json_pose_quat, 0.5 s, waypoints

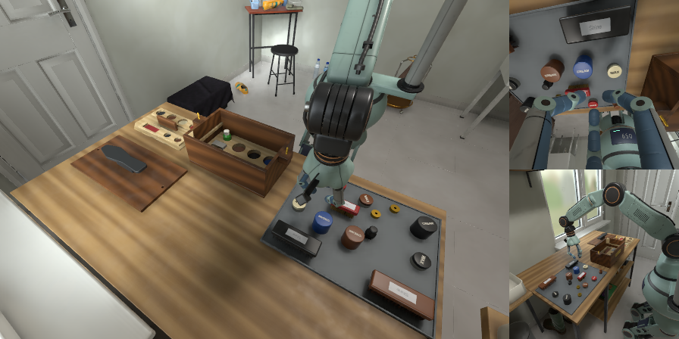R 519 109 144, -27 4 -96, -59 -79 13, 28, tips 0 -23 146, 20 11 146, -18 11 147. Base. Camera 888 145 561, -59 -36 -72, -53 85 1
{"arm": {"position": [0.519, 0.109, 0.144], "rotation": [0.026, 0.937, -0.321, -0.135], "gripper": 0.028, "thumb": [0.000, -0.023, 0.146], "index": [0.020, 0.011, 0.146], "middle": [-0.018, 0.011, 0.147]}, "base": [0.000, 0.000, 0.000]}

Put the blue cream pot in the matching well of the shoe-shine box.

{"arm": {"position": [0.528, 0.133, 0.085], "rotation": [0.020, 0.927, -0.349, -0.137], "middle": [-0.018, 0.010, 0.146]}}
